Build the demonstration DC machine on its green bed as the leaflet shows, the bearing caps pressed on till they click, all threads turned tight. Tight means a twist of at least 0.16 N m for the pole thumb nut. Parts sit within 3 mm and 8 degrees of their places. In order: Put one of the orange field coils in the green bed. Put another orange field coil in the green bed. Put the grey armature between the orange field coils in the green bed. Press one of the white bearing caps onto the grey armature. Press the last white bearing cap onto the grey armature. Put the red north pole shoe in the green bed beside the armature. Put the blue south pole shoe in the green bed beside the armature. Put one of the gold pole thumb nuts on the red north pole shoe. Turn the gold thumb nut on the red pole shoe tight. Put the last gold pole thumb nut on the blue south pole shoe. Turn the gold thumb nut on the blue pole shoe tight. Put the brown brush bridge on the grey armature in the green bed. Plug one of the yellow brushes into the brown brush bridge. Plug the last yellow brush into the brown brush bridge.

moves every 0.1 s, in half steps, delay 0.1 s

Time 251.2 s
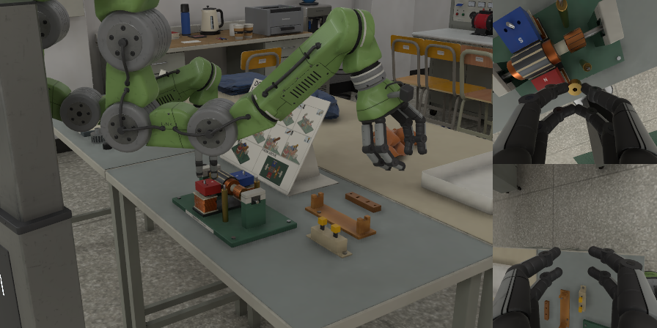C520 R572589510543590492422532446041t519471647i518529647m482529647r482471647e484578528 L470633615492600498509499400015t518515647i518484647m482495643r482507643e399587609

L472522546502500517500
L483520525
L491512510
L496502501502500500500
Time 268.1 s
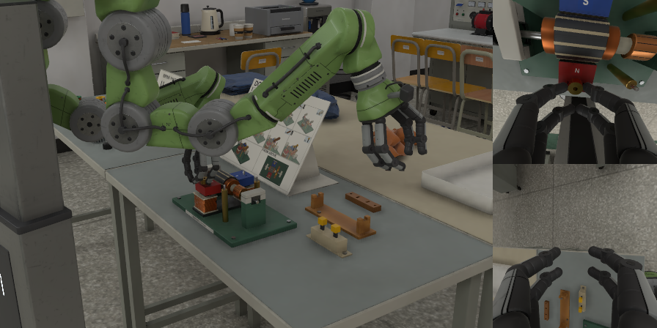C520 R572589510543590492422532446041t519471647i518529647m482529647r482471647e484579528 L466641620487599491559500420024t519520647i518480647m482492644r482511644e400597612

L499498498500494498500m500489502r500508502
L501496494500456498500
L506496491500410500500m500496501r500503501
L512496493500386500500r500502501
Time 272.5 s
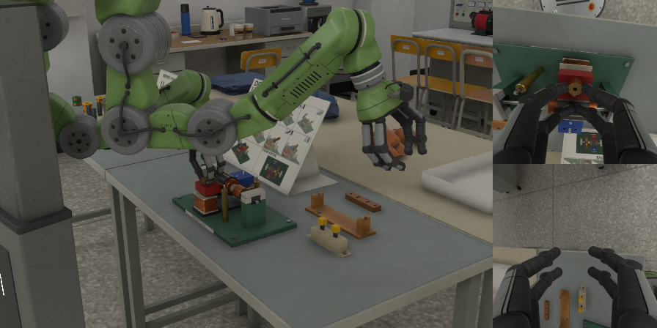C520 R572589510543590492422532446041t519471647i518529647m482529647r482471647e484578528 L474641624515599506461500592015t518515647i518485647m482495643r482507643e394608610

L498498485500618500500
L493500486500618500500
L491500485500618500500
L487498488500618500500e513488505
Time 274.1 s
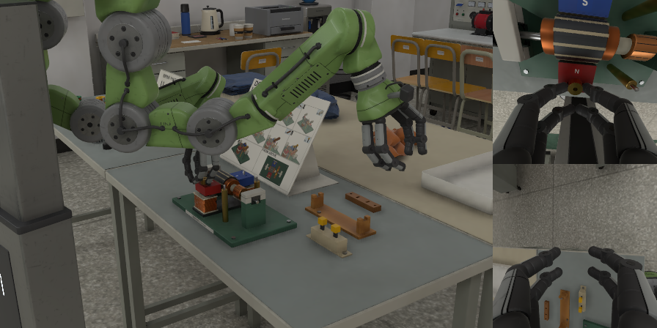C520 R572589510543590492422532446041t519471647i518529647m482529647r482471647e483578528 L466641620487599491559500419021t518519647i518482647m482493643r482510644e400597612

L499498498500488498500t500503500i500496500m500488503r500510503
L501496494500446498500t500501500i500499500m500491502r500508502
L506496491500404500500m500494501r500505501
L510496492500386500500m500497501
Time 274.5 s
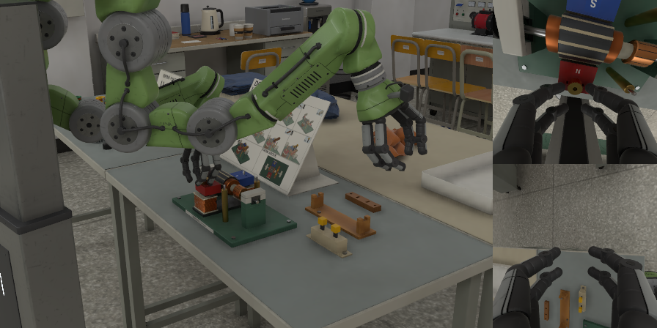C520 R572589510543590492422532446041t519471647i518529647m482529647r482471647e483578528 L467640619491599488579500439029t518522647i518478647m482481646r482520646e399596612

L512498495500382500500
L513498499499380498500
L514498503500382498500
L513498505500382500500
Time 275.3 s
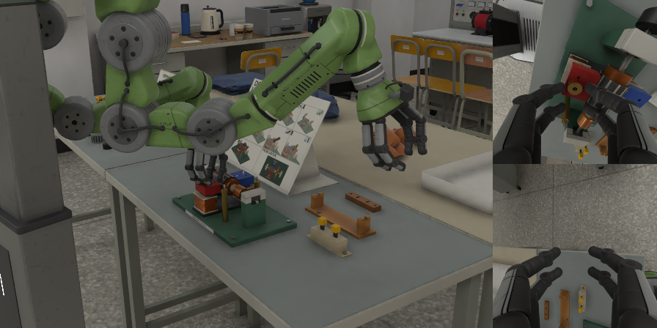C520 R572589510543590492422532446041t519471647i518529647m482529647r482471647e483578528 L474640621514599494542499591029t518522647i518478647m482478647r482521646e390594610

L498498514498382500500
L494498515500382500500
L492500514500382500500e505496497
L490500514500380498500e511500499
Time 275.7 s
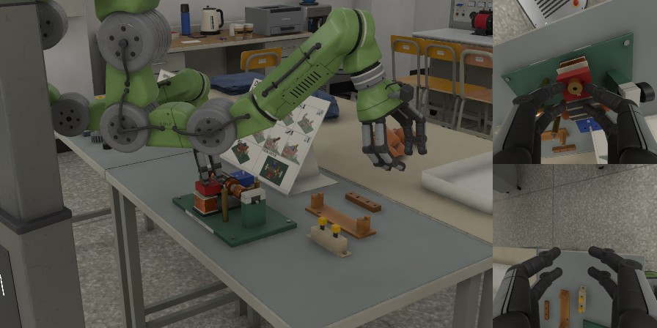C520 R572589510543590492422532446041t519471647i518529647m482529647r482471647e484578528 L474640624514599507456500590029t518522647i518478647m482478647r482521646e390592609

L487498511500380498500e515500500
L483498508498382500500e518496501
L483500504498382500500e520494501
L481498501500382500500e522494502
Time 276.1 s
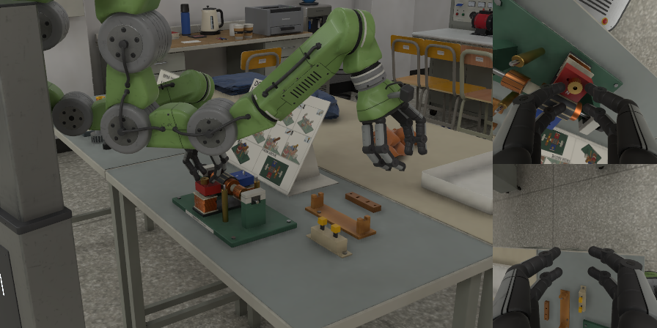C520 R572589510543590492422532446041t519471647i518529647m482529647r482471647e484578528 L471640626505599515405500532029t518522647i518478647m482478647r482521646e392591609

L482500497500382500500e522492502
Re500500500 L483500494498382500500e520488503
L484498492498380500500t500497500i500503500m500504500r500497500
L486500490500380500500t500491500i500509500m500505500r500492500e515488504
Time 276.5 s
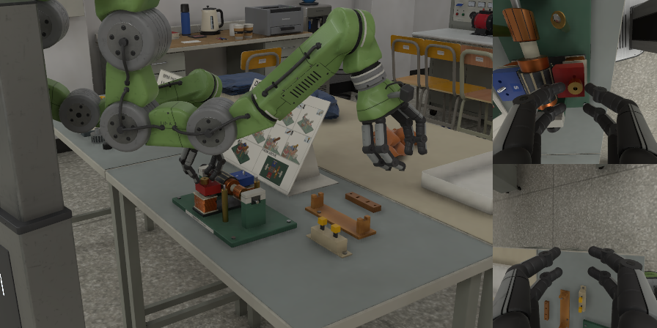C520 R572589510543590492422532446041t519471647i518529647m482529647r482471647e483578528 L467640626491599512422500437028t518522647i518478647m482478647r482521646e397587610

L489502487500380500500t500493500i500510500m500505500r500491500e511496505
L493502486500382498500t500495500i500505500m500505500r500496500
L497498487500392498500t500501499i500500499m500505500r500496500
L496500493500436500500t500495499i500506498m500504499r500497499
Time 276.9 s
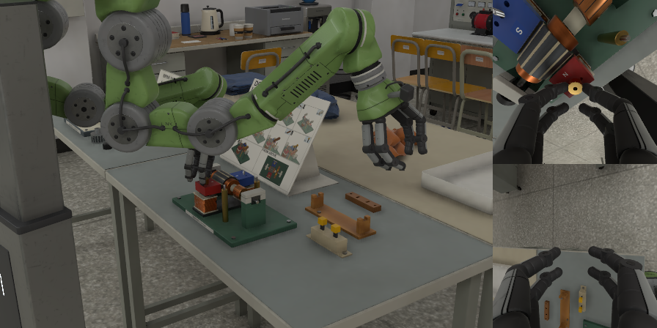C520 R572589510543590492422532446041t519471647i518529647m482529647r482471647e484578528 L466641622485599501500501400018t518517647i518483647m482484647r482514646e399584611

L496500499500490500500t500490497i500514495m500510496r500489496
L499500506500548500500t500484494i500521492m500516492r500483492
L499500512500590500500t500484493i500522490m500515492r500484492
L500500515500606500500t500484493i500522490m500512494
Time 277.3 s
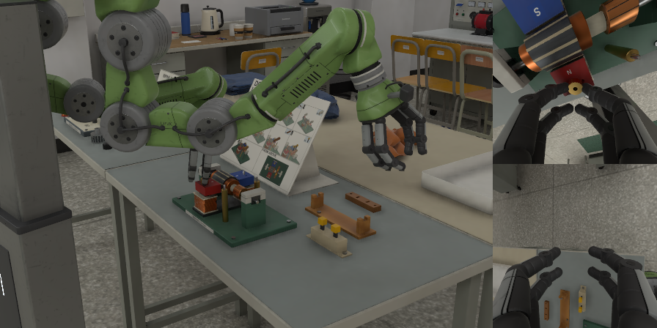C520 R572589510543590492422532446041t519471647i518529647m482529647r482471647e484578528 L466641623485599502492500400015t518516647i518485647m482493643r482505643e399585610

L505498514500610500500m500511495r500490495
L507498512500610500500i500522491
L508500510502610500500
L511500507502610500500
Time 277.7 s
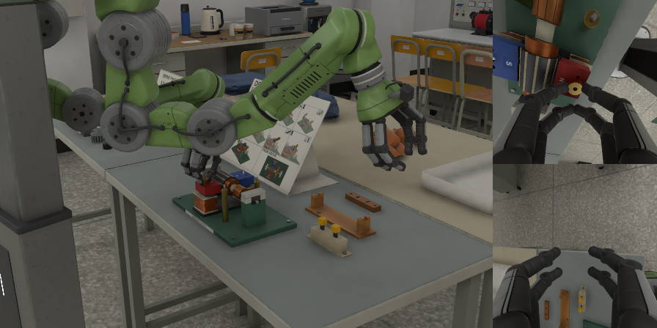C520 R572589510543590492422532446041t519471647i518529647m482529647r482471647e484578528 L467641626491599512421500438015t518515647i518485647m482494643r482505643e397592609

L512500503500610500500
L512500501500610500500
L513500499500610500500
L512500495500610500500
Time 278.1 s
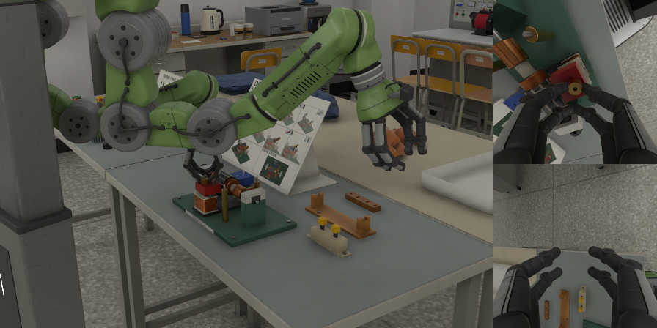C520 R572589510543590492422532446041t519471647i518529647m482529647r482471647e484578528 L471641627503599516401500516015t518515647i518485647m482494643r482505643e394599609

L510500492502610500500
L507500489502610500500
L505500489500610500500
L503500486500610500500
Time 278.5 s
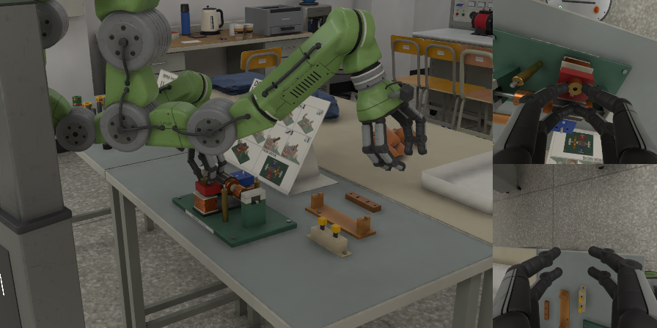C520 R572589510543590492422532446041t519471647i518529647m482529647r482471647e484578528 L474641625514599509446500584015t518515647i518485647m482494643r482505643e392603609

L500500485502610500500
L496500484502610500500
L493500486500610500500
L491500487500610500500
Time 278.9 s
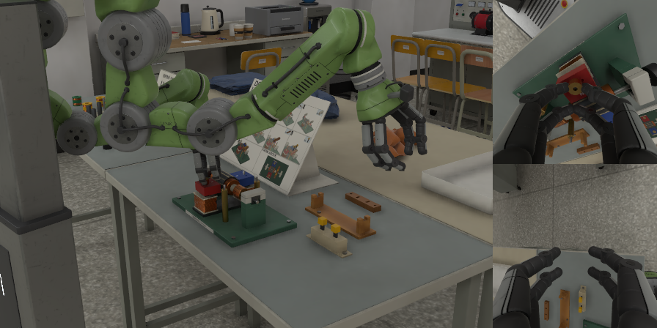C520 R572589510543590492422532446041t519471647i518529647m482529647r482471647e484578528 L474641621516599497525499597015t518516647i518485647m482494643r482505643e393605610

L488500489502610500500
L486500490502610500500e519506505
L485500494500610500500t500489496i500516494m500508497r500493497e517494504
L484500498500610500500t500497499i500505499m500502499r500498499
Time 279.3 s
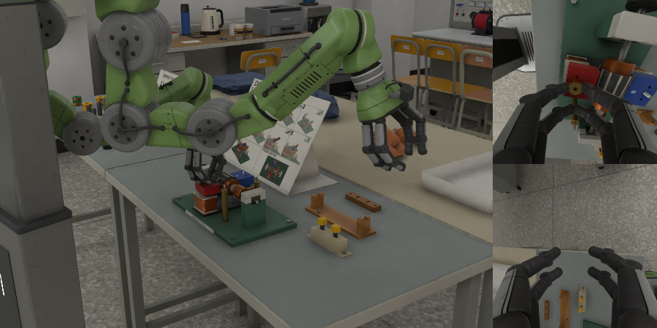C520 R572589510543590492422532447041t519471647i518529647m482529647r482471647e484578528 L472641618509599488583499555015t519516647i518485647m482494643r482505643e395605611

L484500500500600500500t499501500i500499500m500499500r500501500
L489500501500560500500t499501500i500499500m500499500r500501500
Lt499501500i500499500m500498500r500502500
Lt500502500i500498500m500498500r500502500
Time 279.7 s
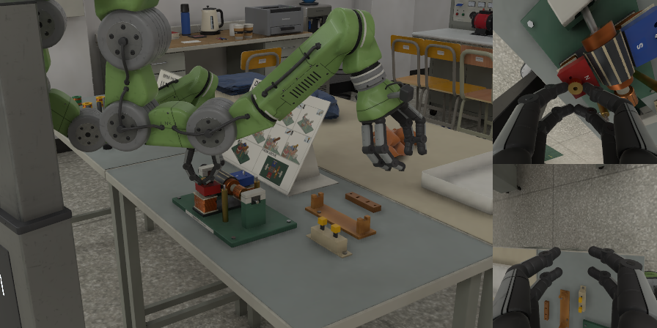C520 R572589510543590492422532446041t519471647i518529647m482529647r482471647e483578528 L469641618499599484600500490019t519518647i518483647m482492644r482507643e398603612

Lt500506500i500495500m500492501r500509501
L496500499t500504499i500494499m500490502r500511502
Li500494499m500490502r500511502
L500500500500486500500i500495500m500493502r500508502
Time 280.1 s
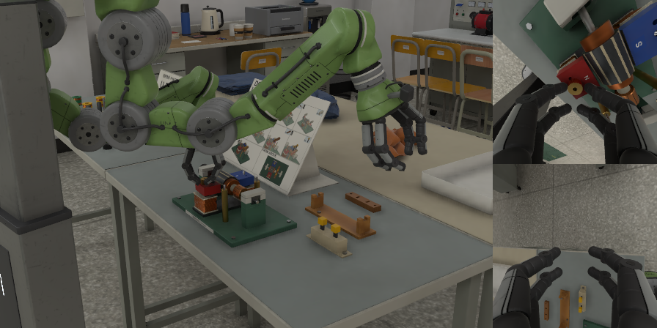C520 R572589510543590492422532446041t519471647i518529647m482529647r482471647e483578528 L469641618499599484600500490028t518522647i518479646m482484645r482515644e398603612

L504498501500452500500i500498500m500495501r500505502
L508498502502422500500i500501500r500503501
L510498502500412500500
L509498504500412498500r500501500
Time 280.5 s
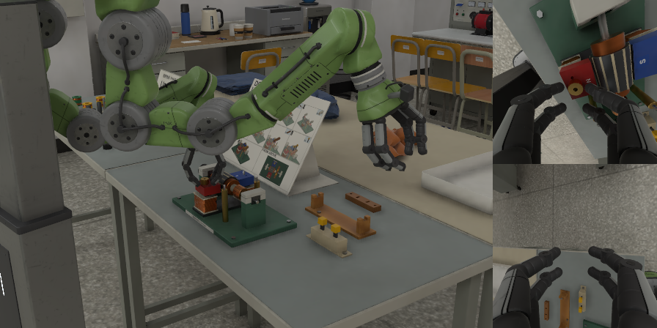C520 R572589510543590492422532446041t519471647i518529647m482529647r482471647e483578528 L471641618505599486595500531030t518522646i518476646m482478646r482521646e396603611

L506500508500412498500r500501500
L504500507500412500500
L504498509500412500500
L504498509500426498500t500496500i500504500m500504500r500496500
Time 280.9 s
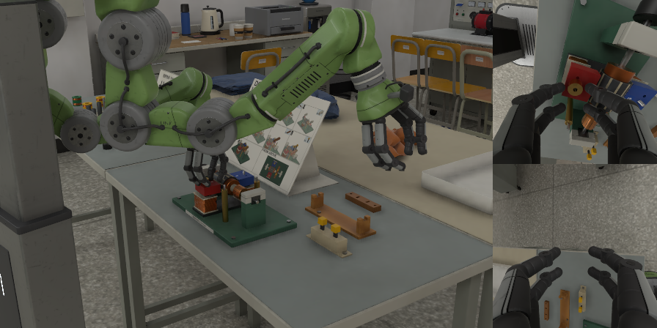C520 R572589510543590492422532446041t519471647i518529647m482529647r482471647e483578528 L473641620513599492555500584029t518522646i518477646m482478646r482522646e393603610

L501500504500460498500
Lt500496500i500504500m500504500r500495500
Lt500496500i500504500m500504500r500495500
Lt500496500i500504500m500504500r500495500
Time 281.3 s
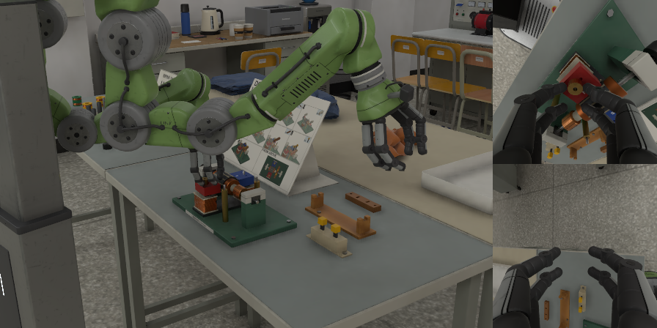C520 R572589510543590492422532446041t519471647i518529647m482529647r482471647e483578528 L474641621515599496531499595022t518518646i518480646m482482646r482518646e392603610

L498498501500500500500t500496500i500499500m500504500r500495500
Lt500501500m500504500r500495500
Lm500504500r500496500
Lm500504500r500497500
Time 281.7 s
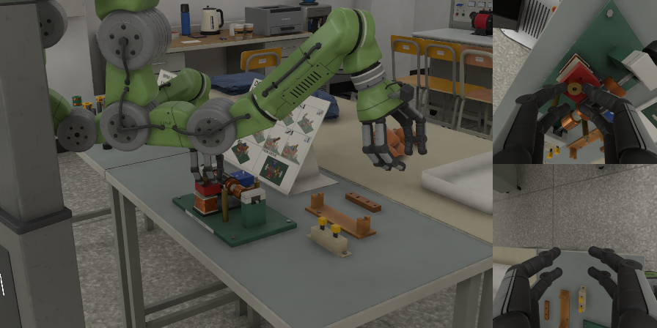C520 R572589510543590492422532446041t519471647i518529647m482529647r482471647e483578528 L474641621515599496531499595020t518517647i518480646m482486646r482512647e392602610

L496500499t500491497i500511497m500509496r500491496
Lt500481492i500524490m500521489r500478488
Lt500501500i500502501m500500501r500501501
Lt500494497i500508497m500505498r500494498
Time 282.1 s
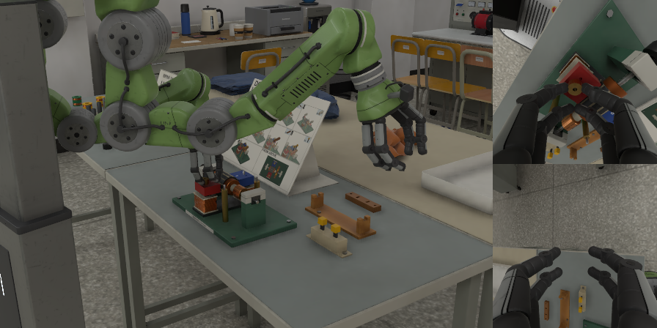C520 R572589510543590492422532446041t519471647i518529647m482529647r482471647e483578528 L474641621515599496531499595015t518515646i518484645m482494643r482505643e392603610

Lt500484493i500522490m500518491r500482491
Lt500475487i500534480m500531480r500469479
L498498500i500532482r500471481
Lt500476488i500533482r500471481
Li500532482m500528482
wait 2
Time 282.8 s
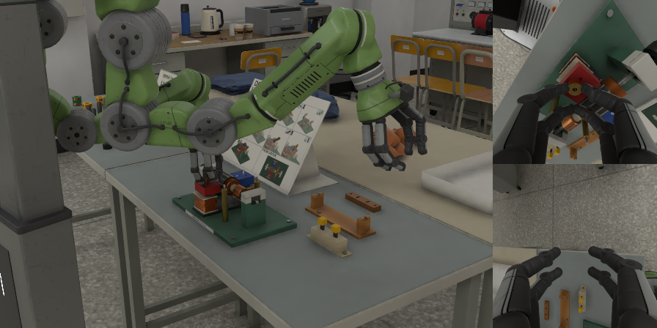C520 R572589510543590492422532446041t519471647i518529647m482529647r482471647e483578528 L474641621515599496531499595014t519515645i518485645m482495644r482504644e392603610

hold
L496498499500502500500
L497498497500520500500
L495498495500542500500
L494498492500554500500
L491498494500556500500
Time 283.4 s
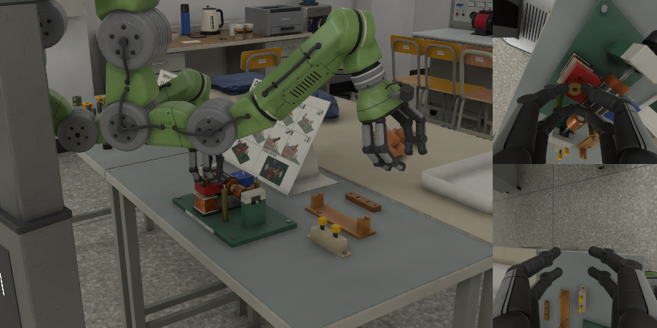C520 R572589510543590492422532446041t519471647i518529647m482529647r482471647e483578528 L474641620514599493550499587014t519515645i518485645m482495644r482504644e393603610

L491498494500558500500
L491498494500558500500
L491498496500558500500
L489498495500558500500
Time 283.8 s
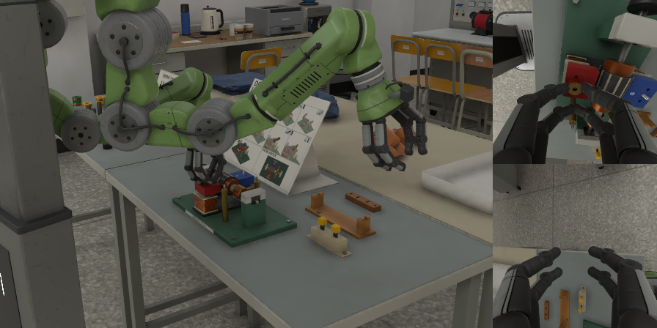C520 R572589510543590492422532446041t519471647i518529647m482529647r482471647e483578528 L473641619510599488582499558014t520515645i518485645m482495644r482504644e395603611

L488498497500558500500
Re502502500 L490498498500556500500e510486502
L490498499500556500500
L488498499500558500500
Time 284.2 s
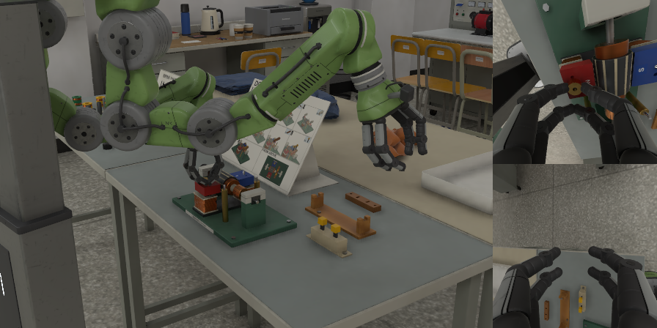C520 R572589510543590492422532447041t519471647i518529647m482529647r482471647e484578528 L471641618504599485598499518014t520515646i518484645m482495644r482504644e396601611

L489498501500558500500
L489498501500558500500
L491498502500544500500i501533482
L493498496500530500500t498476488i502532482
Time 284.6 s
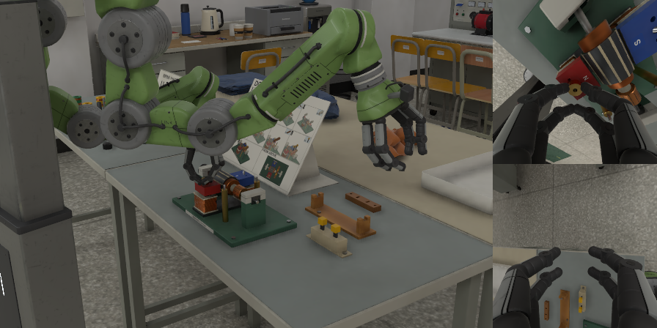C520 R572589511543590492422532446041t519471647i518529647m482529647r482471647e484578528 L469641619497599485597499476013t520514645i518485645m482495644r482504644e398600612

L491498494500522500500i502532483
L491498494500518500500i502531483
L493498494500518500500i502531483
L491498494500518500500i502531483
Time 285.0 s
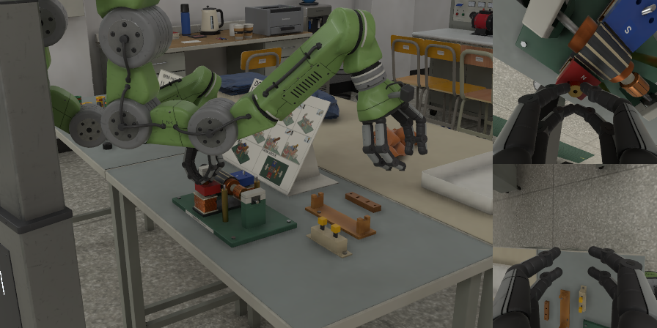C520 R572589511543590492422532446041t519471647i518529647m482529647r482471647e484578528 L469641619495599486592499461012t520514645i518486645m482495644r482504644e399600612

L492498492498514500500i502531482
Li502531482
L494498492t497477488i503531482
L494498492500500500500i503531482
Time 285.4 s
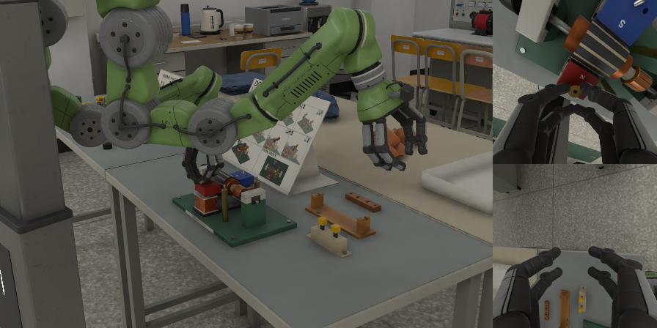C520 R572589511543590492422532446041t519471647i518529647m482529647r482471647e483578528 L468641619494599486589499454012t521514645i518486645m482495644r482504644e399600612

Li503531482
Lt497480490i503527486m500525485r500475484
Lt499491497i501512496m500511495r500489495
L494496492t500501500i500500501m500500501r500500501
Lt500501500i500499500m500499500r500501500
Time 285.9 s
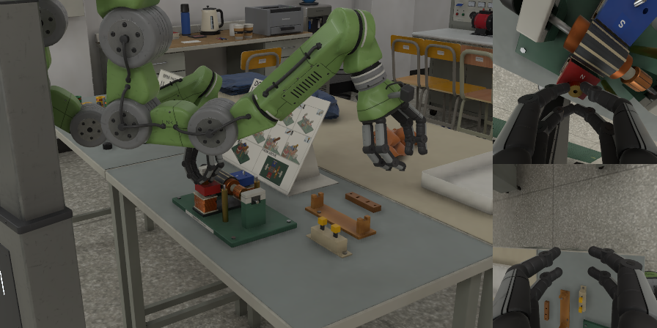C520 R572589511543590492422532446041t519471647i518529647m482529647r482471647e483578528 L468641619494599486589499454014t521515646i518485646m482494644r482505644e399600612

Lt499501499i500499499m500499499r500501499
Lt500501499i500499499m500498499r500501499
Lt500503500i500497500m500496500r500504500
Lt499507500i500493500m500489501r500513501
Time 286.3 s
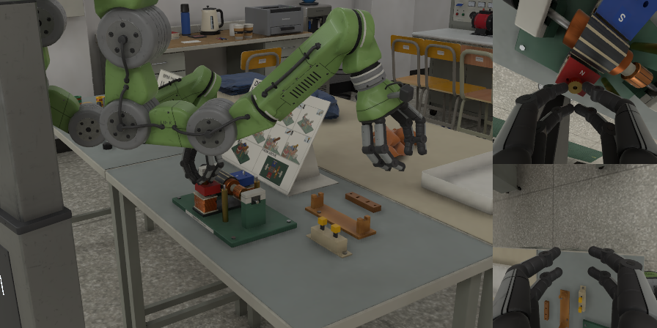C520 R571589510543590492422532447041t519471647i518529647m482529647r482471647e484578528 L468641618494599486589499454020t521518646i518482646m482491644r482507644e399600612

Lt498506501i500493501m500488502r500514502
Lt498503501i500496501m500490502
Lt499499500i500500501m500494501r500506501
Lt499501500i500499500m500495500r500505500
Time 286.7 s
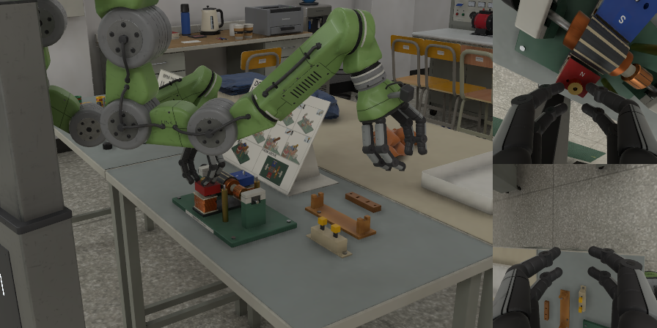C520 R572589510543590492422532446041t519471647i518529647m482529647r482471647e484578528 L468641618494599486589499454031t519523647i518476647m482479646r482521646e399600612

L498484500500498500500m500496500r500504500
L500466502500494500500
L503468505502476499500t500501500
L505478505506454500500
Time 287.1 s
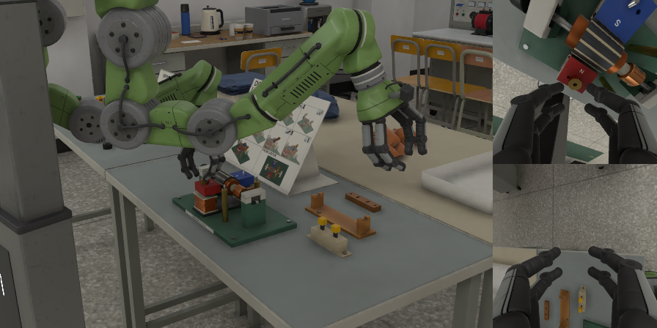C520 R572589510543590492422532446041t519471647i518529647m482529647r482471647e484578528 L469636619495599486592499461033t518525646i518475646m482476646r482524646e399596612

L505486505506440500500
L505488505505434497500
L505490505505430497500
L504490507503430497500
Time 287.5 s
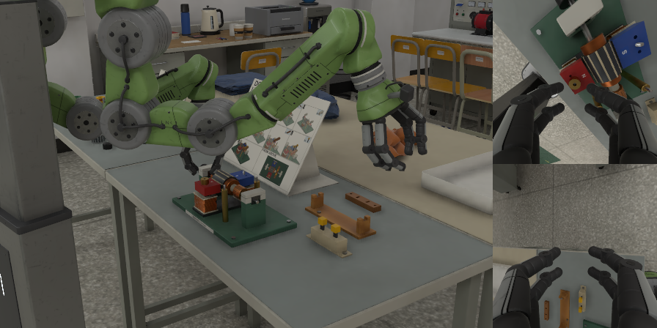C520 R572589510543590492422532446041t519471647i518529647m482529647r482471647e484578528 L470633620502599490600499509034t518525646i518475646m482476646r482524646e397595611

L506490508501432496500
L507490506501432496500
L507490506501432496500
L507492506500432494500
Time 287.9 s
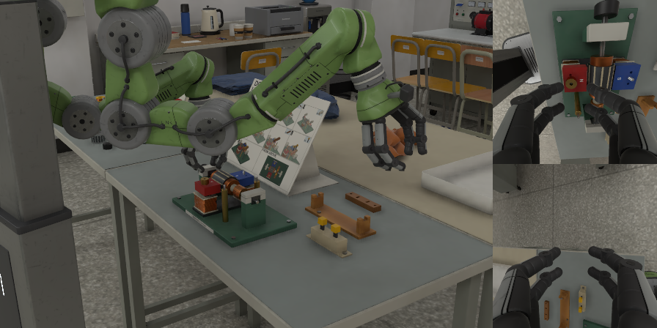C520 R572589510543590492422532446041t519471647i518529647m482529647r482471647e484578528 L473631622509599494581496558034t518525646i518475646m482476646r482524646e395594611

L507492506496432493500
L504492507496434493500
L506492508494434492500
L507492506492432492500
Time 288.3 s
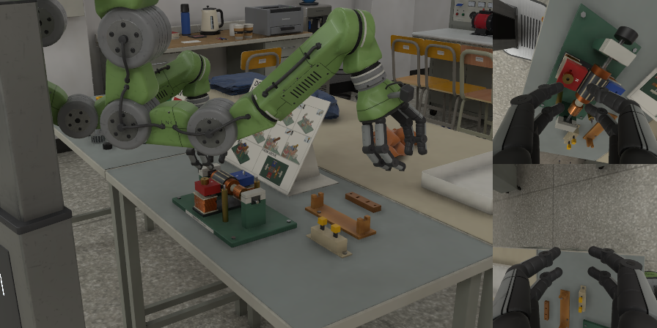C520 R572589510543590492422532446041t519471647i518529647m482529647r482471647e484578528 L475630623517599497542496591034t518525646i518475646m482476646r482524646e393593610

L506490508492432492500
L506492508492434490500
L507492506490434489500
L507494506487434488500
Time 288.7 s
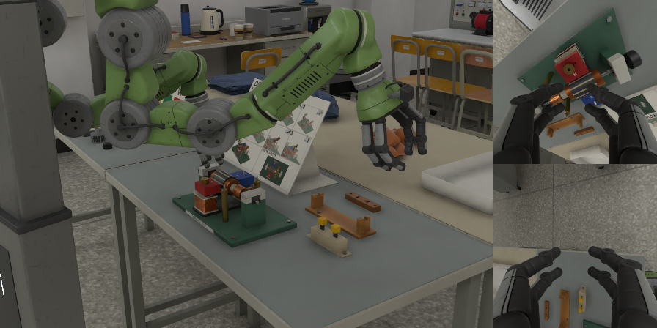C520 R572589510543590492422532446041t519471647i518529647m482529647r482471647e484578528 L477628625524597501491501600034t518525646i518475646m482476646r482525646e390593610

L506492508487434488500
L506492508485434488500
L509494506483434487500
L506496508483436487500
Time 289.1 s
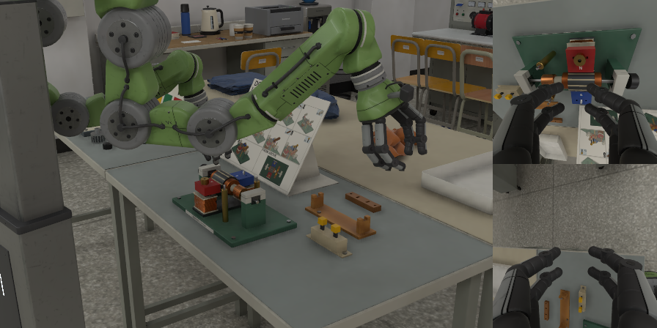C520 R572589510543590492422532446041t519471647i518529647m482529647r482471647e484578528 L479627627532595504445515582034t518525646i518475646m482476646r482524646e388592609

L506494508483438487500
L506496508483440487500
L507502506485450488500
L505506505488464491500
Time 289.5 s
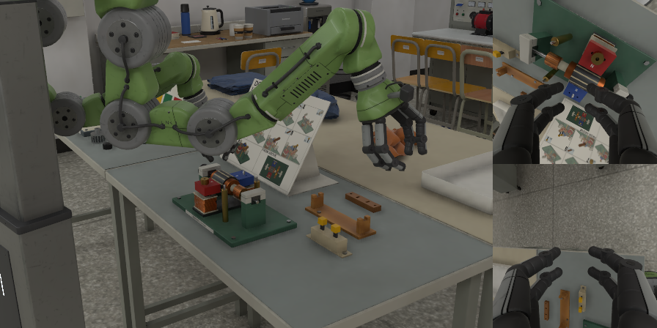C520 R572589510543590492422532446041t519471647i518529647m482529647r482471647e484578528 L482626629538592508418530548034t518525646i518475646m482476646r482524646e386592609

L501506502493478494500
hold
hold
hold
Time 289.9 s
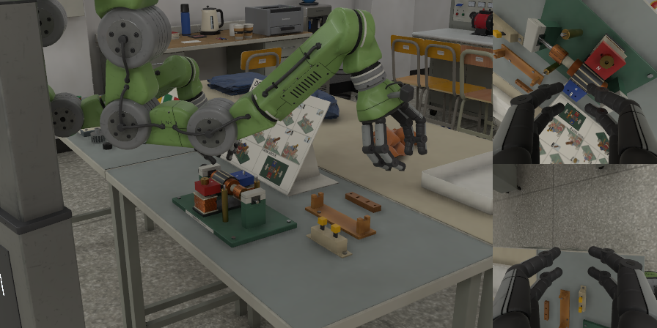C520 R572589510543590492422532446041t519471647i518529647m482529647r482471647e484578528 L482627629539591509414533539034t518525646i518475646m482476646r482524646e385592609

B504502500
B512505500
L497500503 B522509500
B531513500
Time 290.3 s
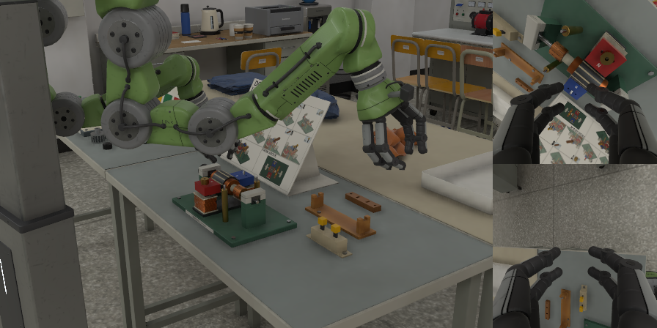C520 R573589514543590492422533447041t519471647i518529647m482529647r482471647e486578533 L484627632540591509414533540034t518525646i518475646m482476646r482524646e387592614

B539517501
B546520501
B551522500
B553522500
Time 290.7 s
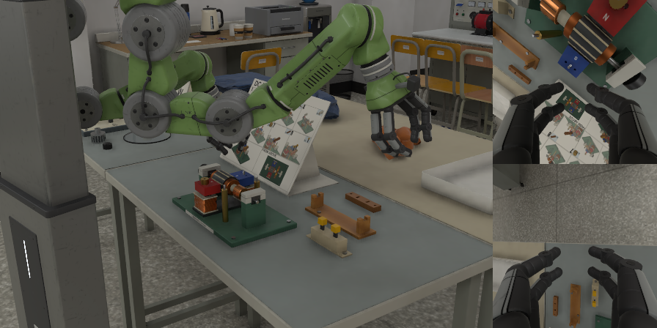C520 R582589535543590492422532446041t519471647i518529647m482529647r482471647e494578553 L492627653539591509414533539034t518525646i518475646m482476646r482524646e395592633

B554523500
B554523501
B552522500
B548520500
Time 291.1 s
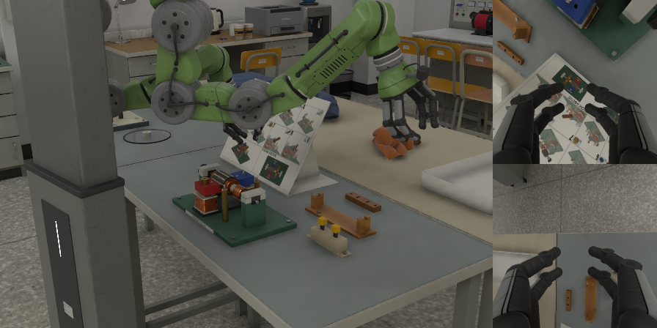C520 R593589559543590492422532446041t519471647i518529647m482529647r482471647e505578576 L503627677539592509414533539034t518525646i518475646m482476646r482524646e406592656

B543518500
B535515501
B527512501
B517508500
